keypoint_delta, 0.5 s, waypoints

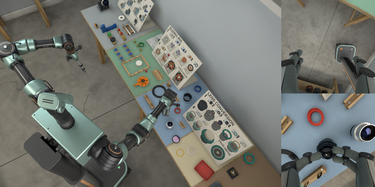R 207 1481 645, 0 100 0, -16 0 -99, 23, tips 0 -23 129, 12 17 131, -12 17 131. L -423 1261 888, 0 100 0, 76 0 -65, 126, tips 0 75 145, 12 -74 147, -12 -74 147. Base. Camera 1535, 1 88 47, 100 -1 0

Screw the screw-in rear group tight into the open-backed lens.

R500501500502500512499500489t500495500i500507500m500507500 L500500500
